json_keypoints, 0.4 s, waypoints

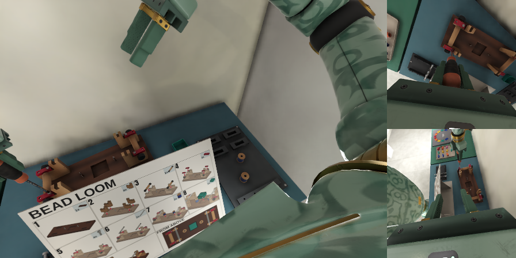R 414 -100 468, 0 71 -70, 100 0 0, 44. L 490 251 232, -1 0 -100, 24 -97 0, 29. Base. Head -31 50. Camera 104 -39 614, 55 -32 -77, -51 -86 0
{"right": {"points": [413.6, -185.3, 552.4, 381.5, -99.6, 468.4, 445.5, -99.7, 468.3]}, "left": {"points": [491.0, 250.8, 352.1, 496.2, 227.2, 232.0, 484.3, 274.6, 232.1]}, "base": [0.0, 0.0, 0.000], "head": [-0.535, 0.881]}

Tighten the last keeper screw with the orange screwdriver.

{"right": {"points": [414.2, -185.3, 551.6, 382.2, -99.8, 467.4, 446.2, -100.0, 467.2]}, "left": {"points": [490.8, 251.3, 348.1, 477.8, 236.9, 228.1, 503.1, 266.2, 228.1]}, "base": [-0.1, 0.0, 0.000], "head": [-0.553, 0.865]}
